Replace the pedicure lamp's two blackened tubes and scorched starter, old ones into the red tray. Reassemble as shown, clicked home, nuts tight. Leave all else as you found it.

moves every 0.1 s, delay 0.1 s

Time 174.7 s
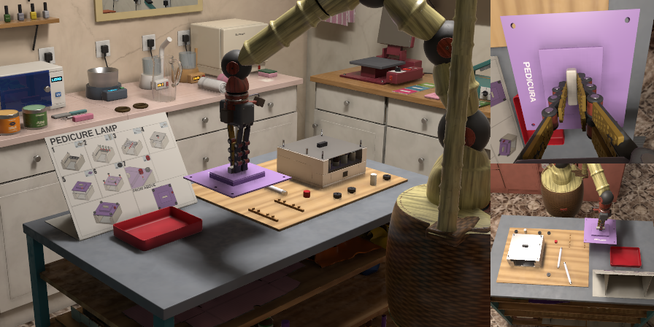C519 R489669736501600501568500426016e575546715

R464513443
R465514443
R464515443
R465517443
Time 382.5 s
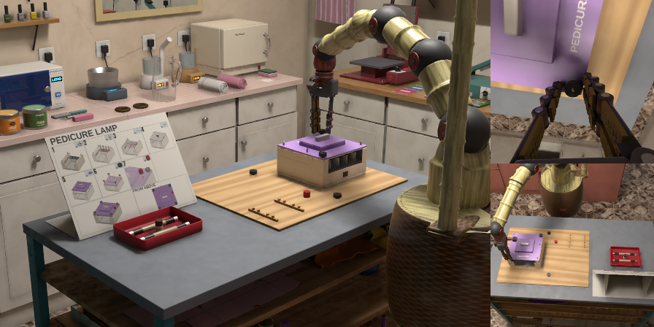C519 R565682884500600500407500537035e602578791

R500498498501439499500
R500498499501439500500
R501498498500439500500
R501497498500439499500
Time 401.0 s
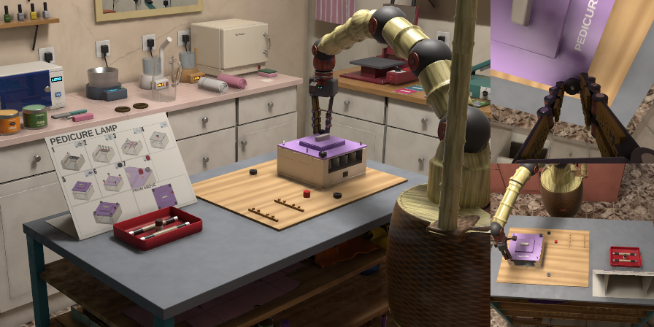C519 R565682884501600500416501555025e602578791

R499498496500561501500
R499498496500561501500
R499498496500561501500
R499498497500559501500
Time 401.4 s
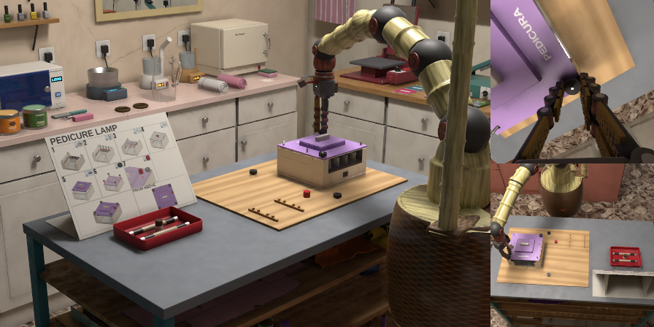C519 R565682884501600500497500600025e602577791

R499498497500549501500
R499498497500537501500
R500498497500521501500
hold
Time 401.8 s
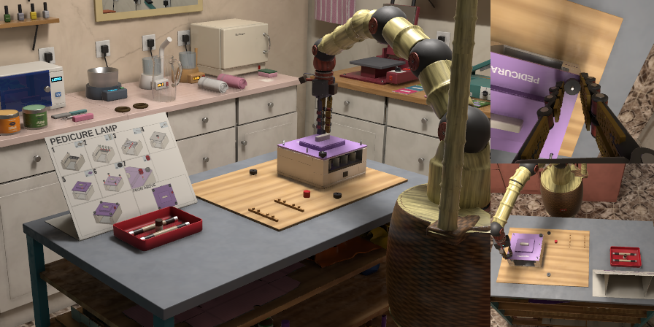C519 R565682884501600500553500585025e602577791

hold
hold
R500498497500506501500
R500498497500512501500
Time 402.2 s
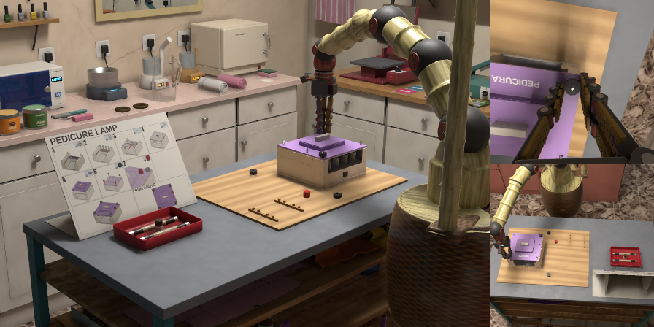C519 R565682884500600500559500581025e602577790

R500498497500516500500
R500498497499515500500
R500498497499510500500
R500498497500505500500
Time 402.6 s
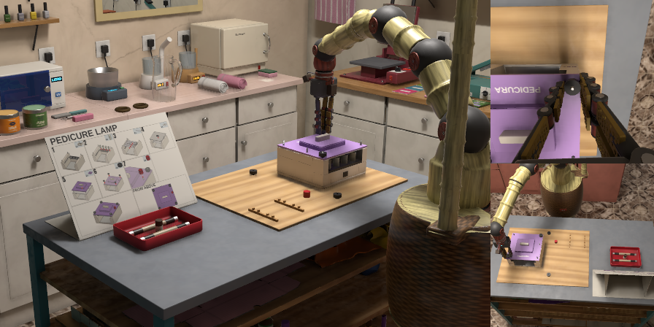C519 R565682884500600500574500568025e602577791

hold
hold
R500498498500500500500
hold
hold
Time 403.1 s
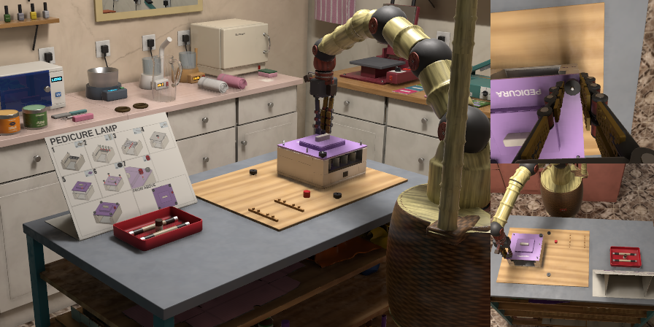C519 R565682884500600500575500566025e602577791

hold
R500498498500500500510
hold
hold
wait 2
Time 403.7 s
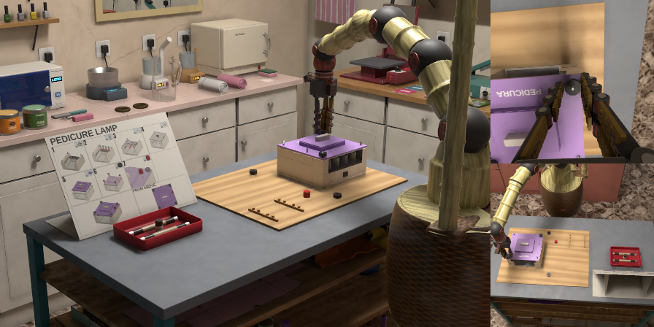C519 R564682884500600500575500566035e602578791

hold
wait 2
R501486498
R501474495500499500500
R501464488500493501500
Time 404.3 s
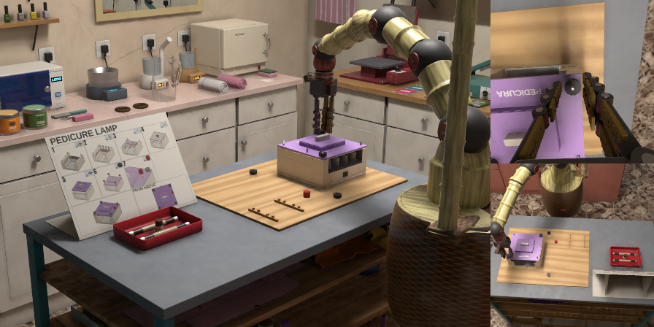C519 R565681884500600500575500566035e602577790

R501465476500484500500
R502471462500470500500
R502478450500458499500
R503486444500451499500
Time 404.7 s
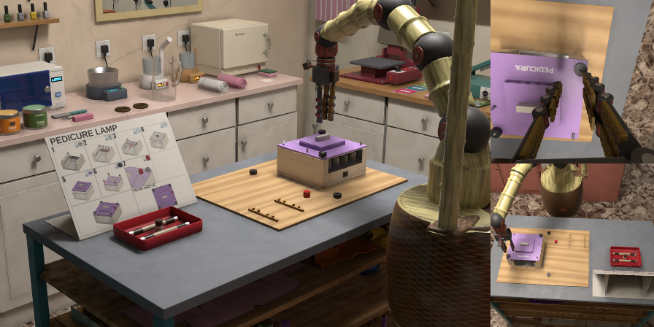C519 R565668876499600500559500581035e604565782

R503491443500450499500
R503496443499450499500
R504498443499450499500
R504501443499450499500
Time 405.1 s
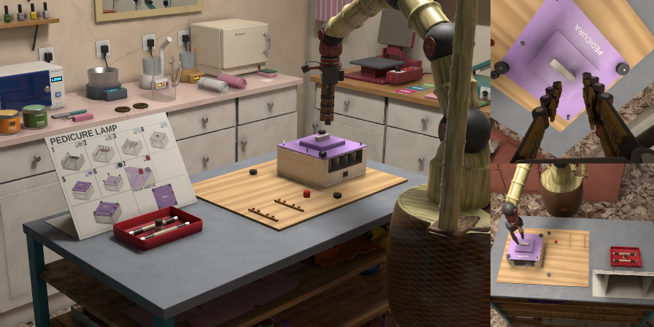C519 R566665853500600501493499600035e607550766

R503503442499451499500
R503507442499451499500
R503509443499450499500
R503512444499450499500
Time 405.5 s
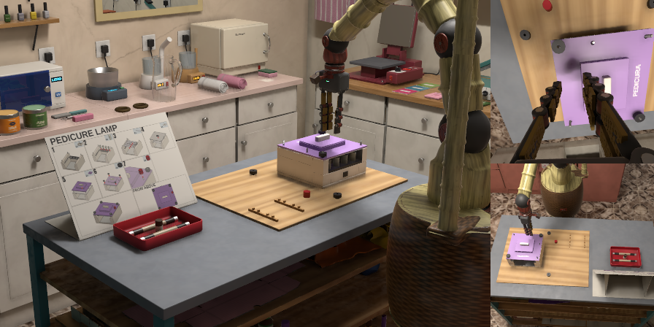C519 R568666830500600501431499572035e611541751

R503515445499450499500
R503521447499450499500
R503527452499452500500
R502535461499458500500
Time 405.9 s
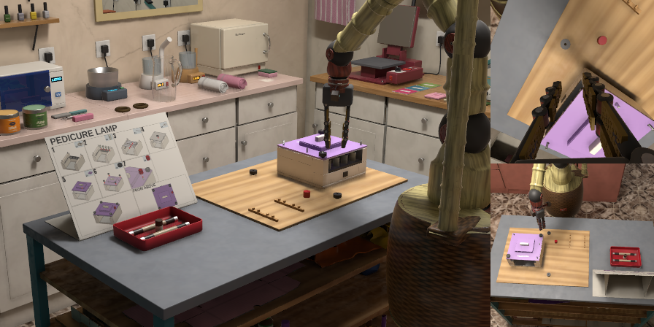C519 R569675806501600501400501501035e613537738

R502542471499467500500
R501545484499481500500
R502543495
R502535500
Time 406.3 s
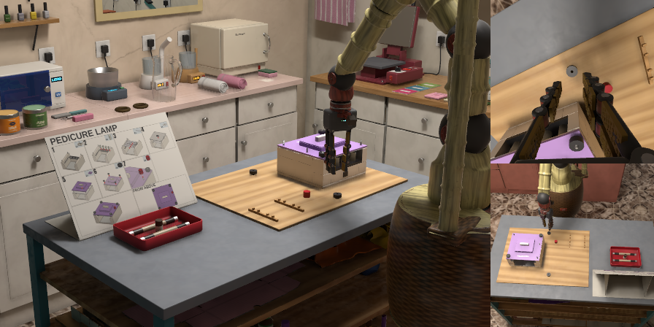C519 R569690796501600500407500463035e609541741

R501524500
R501511499
hold
hold
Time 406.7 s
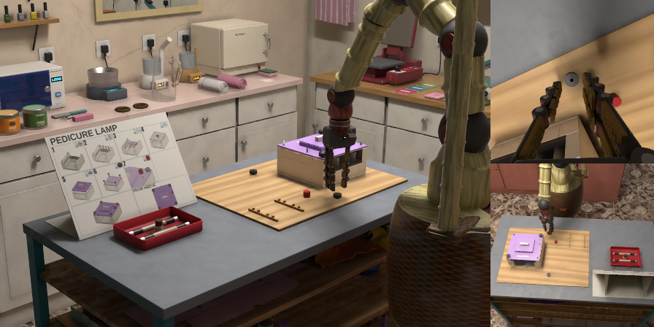C519 R570701796500600499407500463035e605546747

hold
hold
hold
hold
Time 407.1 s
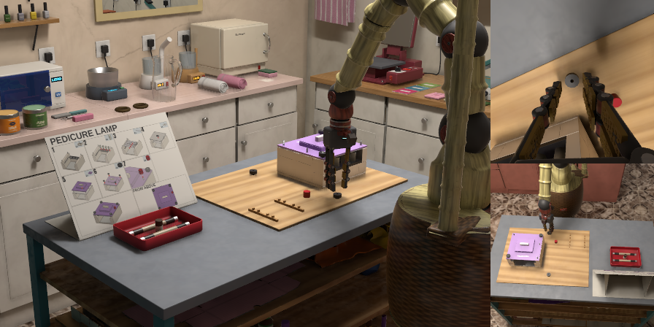C519 R570701796500600499407500463035e605546747

R501499501
R501500501
hold
hold
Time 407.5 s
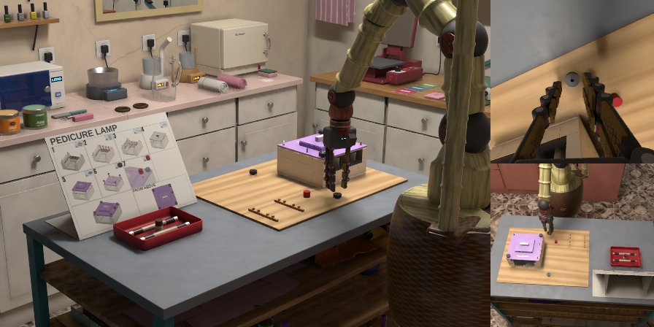C519 R570701796500600499407500463035e605546747

hold
R501505498
R502512497
R502516497
R501513499
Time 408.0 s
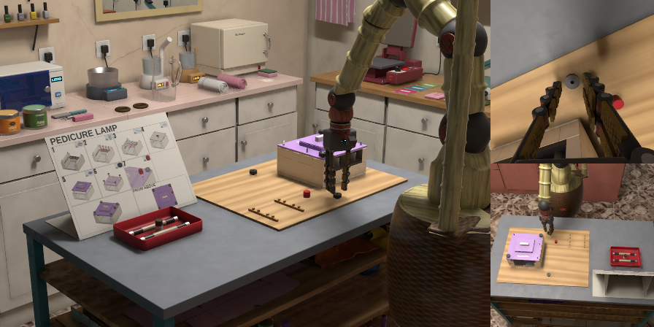C519 R570705795500600499407500463035e604549749

R500507499501500500500
R501502499
hold
R501498499500500500483
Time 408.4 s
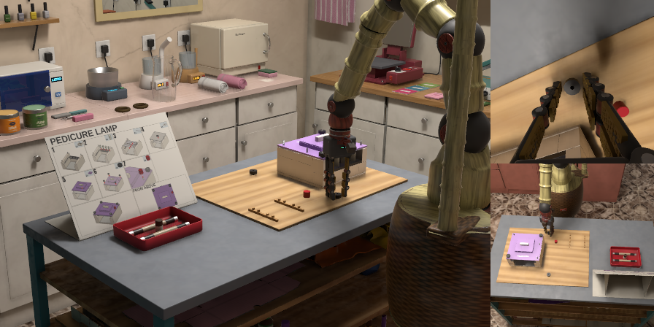C519 R570708795501600500407500463035e603550750

hold
hold
hold
hold
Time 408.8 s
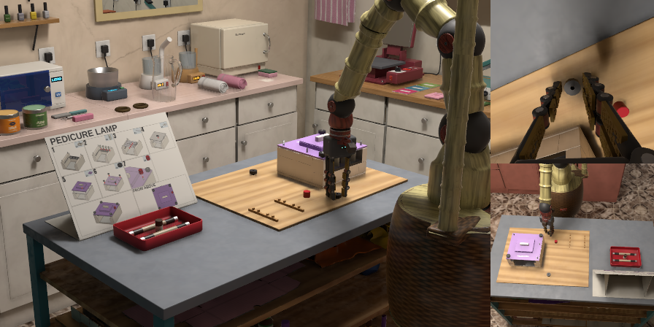C519 R570708795501600500407501463032e603550750

hold
hold
hold
hold
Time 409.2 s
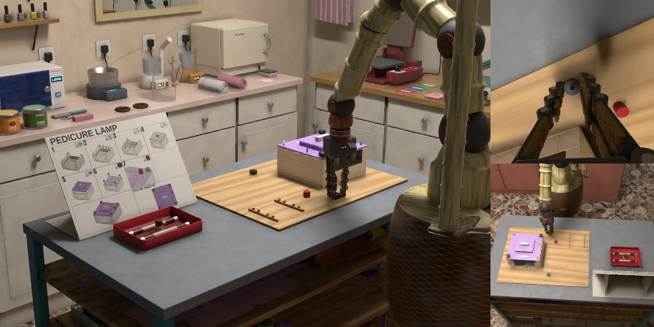C519 R570708795501600500407501463025e603550750

R501499500500500501504
hold
R501499499500500500500
hold
